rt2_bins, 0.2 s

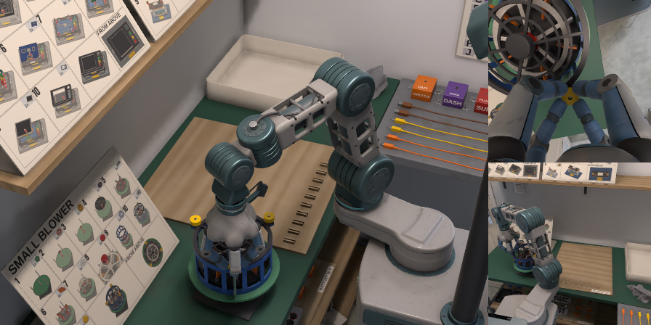R 406 265 1042, 0 -1 -100, -45 89 -1, 18, tips 0 -17 157, 19 0 157, 0 20 157, -19 0 157. Base. Camera -26 1258 2218, 29 -71 -64, -93 -36 -2

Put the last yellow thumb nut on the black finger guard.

0 128 128 128 128 128 43 249 128 128 128 128 128 128 128 128 128 128 128 128 128 128 128
